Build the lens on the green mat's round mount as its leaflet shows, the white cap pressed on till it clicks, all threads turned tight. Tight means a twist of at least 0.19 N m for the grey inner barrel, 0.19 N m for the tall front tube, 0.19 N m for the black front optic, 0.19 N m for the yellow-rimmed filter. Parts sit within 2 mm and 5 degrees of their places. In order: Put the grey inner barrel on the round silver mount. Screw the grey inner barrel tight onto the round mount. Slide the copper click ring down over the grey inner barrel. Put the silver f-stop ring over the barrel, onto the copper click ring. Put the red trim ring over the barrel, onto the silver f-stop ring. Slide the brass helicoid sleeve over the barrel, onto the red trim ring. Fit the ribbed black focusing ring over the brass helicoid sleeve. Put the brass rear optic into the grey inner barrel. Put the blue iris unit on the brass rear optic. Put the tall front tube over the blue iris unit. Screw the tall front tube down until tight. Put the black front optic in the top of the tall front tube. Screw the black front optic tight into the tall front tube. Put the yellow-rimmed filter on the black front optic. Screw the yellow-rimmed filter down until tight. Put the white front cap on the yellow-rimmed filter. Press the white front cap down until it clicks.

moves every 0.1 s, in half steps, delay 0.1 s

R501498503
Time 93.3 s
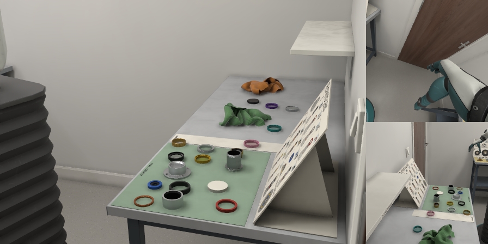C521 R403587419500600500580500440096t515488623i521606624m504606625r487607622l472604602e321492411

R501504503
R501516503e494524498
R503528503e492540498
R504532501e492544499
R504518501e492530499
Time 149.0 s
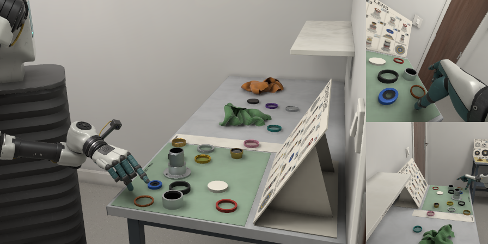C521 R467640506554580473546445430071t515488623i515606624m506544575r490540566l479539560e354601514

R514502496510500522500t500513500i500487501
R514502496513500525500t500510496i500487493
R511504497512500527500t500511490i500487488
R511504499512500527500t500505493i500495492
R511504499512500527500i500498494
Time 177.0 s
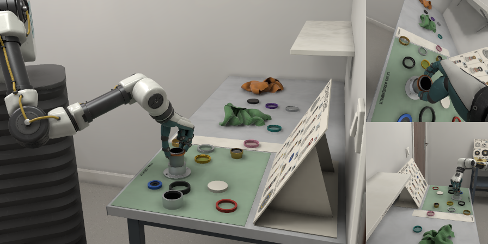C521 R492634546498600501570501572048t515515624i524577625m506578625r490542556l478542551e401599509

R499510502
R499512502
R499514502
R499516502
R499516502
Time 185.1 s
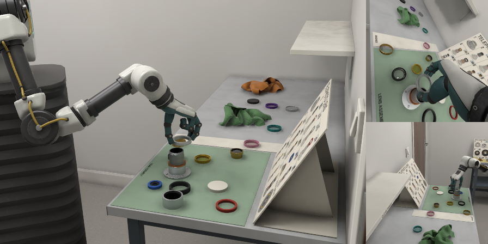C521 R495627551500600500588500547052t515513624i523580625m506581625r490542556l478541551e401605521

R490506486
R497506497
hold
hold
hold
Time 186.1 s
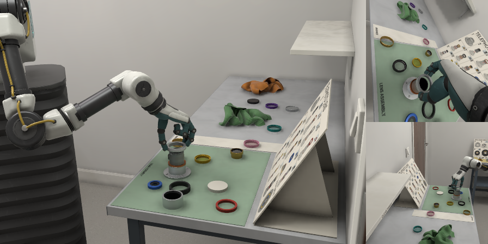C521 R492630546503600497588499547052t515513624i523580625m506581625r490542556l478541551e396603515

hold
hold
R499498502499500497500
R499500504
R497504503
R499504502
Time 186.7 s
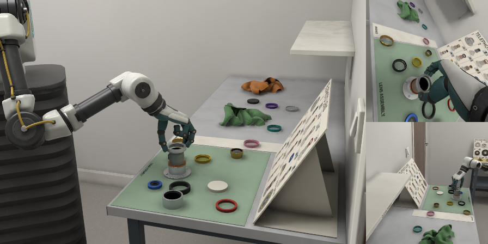C521 R492630546504600497588498547052t515513624i523580625m506581625r490542556l478541551e395604516

R499504502
R499504502
R499508502
R499510502
R499514502
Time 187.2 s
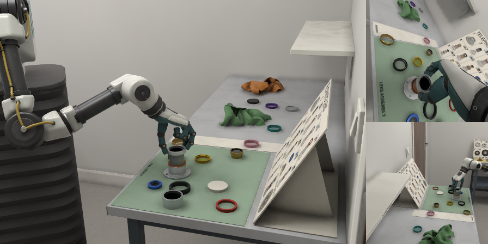C521 R492632546504600497588498547052t515513624i523580625m506581625r490542556l478541551e395604516

R499518502
R499522502
R499522502
R499516502
R497510501
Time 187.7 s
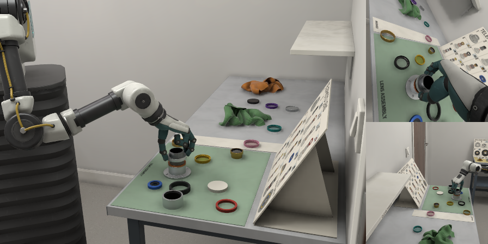C521 R492638546504600497588498547052t515513624i523580625m506581625r490542556l478541551e393606518

R499506502
R499506502
hold
R497500501
hold
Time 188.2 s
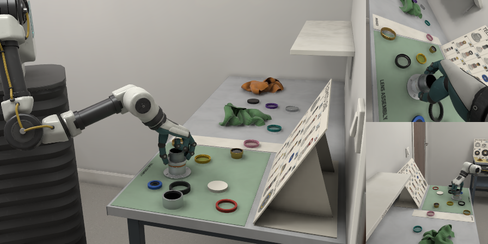C521 R492641546504600497588498547052t515513624i523580625m506581625r490542556l478541551e393606519

hold
R499498502
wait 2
Rt501505500i500497500m500498500
Rt500501500i500500501m500499500
Rt500498500i500502500m500502500
Rt500496500i500504500m500504500
Rt500493500i500507500m500507500r500499502l500499502
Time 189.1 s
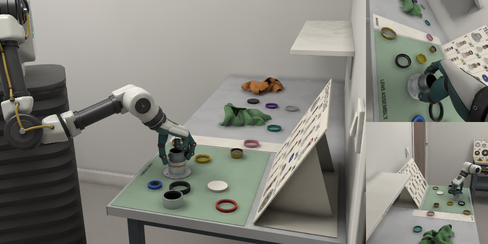C521 R492641546504600497588498547056t515511624i524581626m506583625r490542556l478541551e393606519

Ri500506500m500505500r500499506l500499504
Rt500497500r500500505l500499503
Rr500499503l501499505
Rr500500502l501499504
Rr500500502l501499504
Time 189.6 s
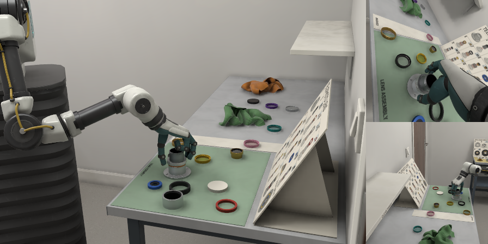C521 R492641546504600497588498547067t515506624i524588626m506588625r490541561l478540556e392606519

R499488502r500500502l500500502
R499474502r500500502
R503456499499500497500r500500502l500500501
R507444490r500500502
R519450468498506493500
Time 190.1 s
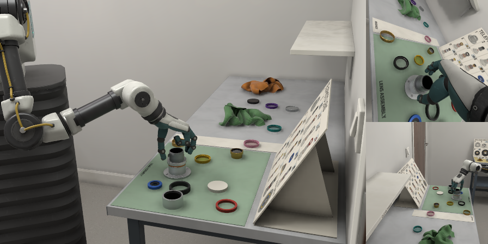C521 R492635546505600497588497547067t515506624i524588626m506588625r490541565l478539559e393605518

R535474442496512486500
R545496424496516480500
R548506417495520475500
R548508417495522471500
R547510419495524469500
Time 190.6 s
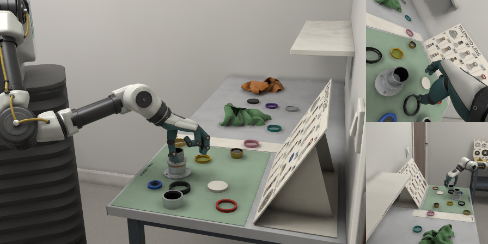C521 R503631528519598492592485535067t515506624i524588626m506588625r490541566l479539560e395598505

R547514420496524467500
R547516419498524468500
R547522420497520470500
R545524426498518472500
R537528438500514479500
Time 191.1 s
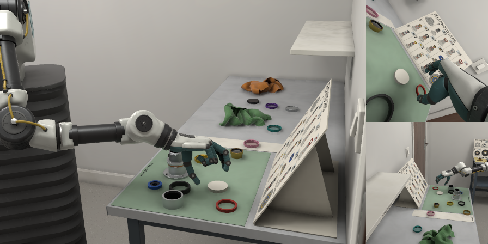C521 R517636506542589484590460517067t515506624i524588626m506588625r490541566l479539560e394597503

R527530456500510485500
R516522476499504491500
hold
hold
hold
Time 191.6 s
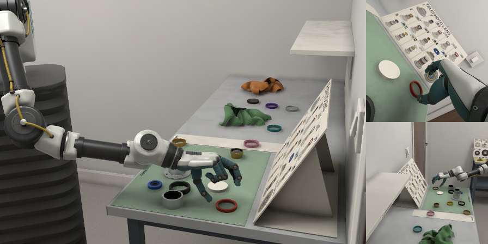C521 R522641497550585482587452512067t515506624i524588626m506588625r490541566l479539560e399598507

hold
R505500497503502509500t500503500i500499500m500498500
R510504495507502519500t500501500m500499500
R514504496511500531500t501507500i500497500m500496500l500500499
R513508498514500540500t500499500i500499500m500499500l501500500
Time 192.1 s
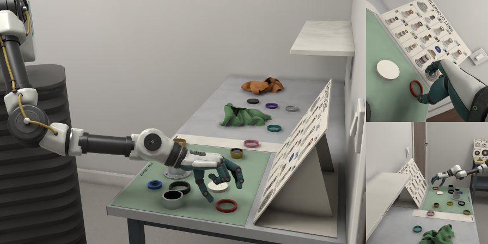C521 R523642496541590484591460510065t515507624i524587626m506587625r490541566l479539560e402597507

R513510500517500545500t500499500m500501500
R511514499519500546500i500501500m500502500
R507514498516500541500m500501500
R504516499511500531500
R499518502507500517500
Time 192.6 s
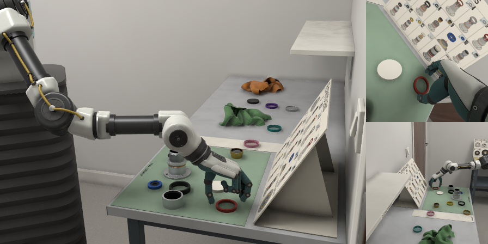C521 R525647496505600498600495506064t515507625i524587626m506587625r490541566l479539560e419591510

R499516504
R497510503499500502500
R496502501
hold
hold
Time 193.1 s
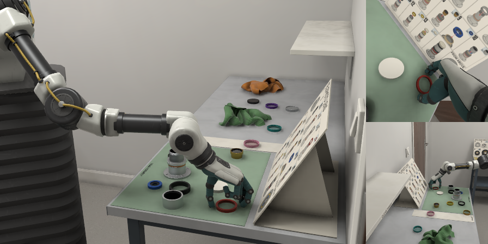C521 R525650496500600500600500507065t515507625i524587626m506587625r490541566l479539560e425589514

R497500501500500500500t500503500i500497500m500496500
Rt500504500i500496500m500495500
R496500501i500496500
Rt500505500i500495500m500495500
Ri500495500m500495500
Rt500504500i500495500m500495500
Rt500504500i500495500m500495500
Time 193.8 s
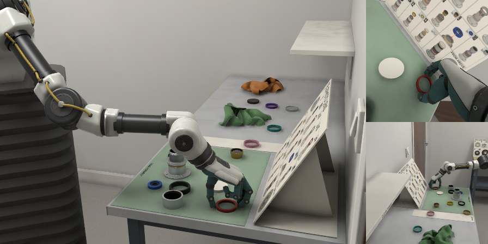C521 R525650496500600500600500507056t515510625i524581626m506582625r490541566l479539560e425589513

Rt500504500i500495500m500495500
Rt500504500i500495500m500495500
Rt500499500i500495500m500501500
Ri500494500m500501500
Rt500504500i500498500m500498500
Rt501508499i499497499m500496499r500500497l500500498
R496490501l500500497
R495474503i499495499m500496499r500500497
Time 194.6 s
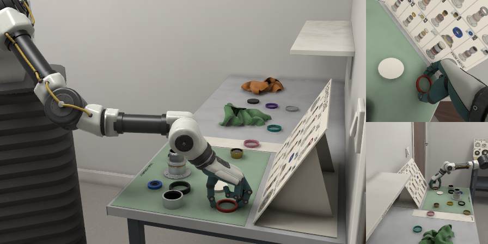C521 R525650496500600500600500507052t515512624i524578626m506579625r490541565l479539559e425589513

R492452512t500507500r500500497l500500497
R481440526i500496500r500500497
R469436545r500500497l500500498
R456438564
R448450576r500501498l500501498
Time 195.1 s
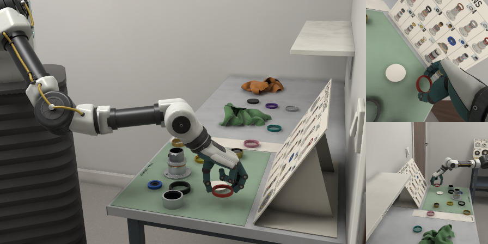C521 R522639501500600500600500507051t515512624i524577626m506579625r490540560l479539555e418590508

R447460582
R445468585
R445474587
R445480587
R445484587
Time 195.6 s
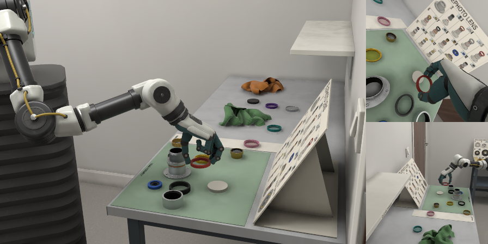C521 R508630522500600500600500507051t515512625i524577626m506579625r490541558l479540553e406596508

R447488586
R451492581
R458496566
R468500548
R482504530
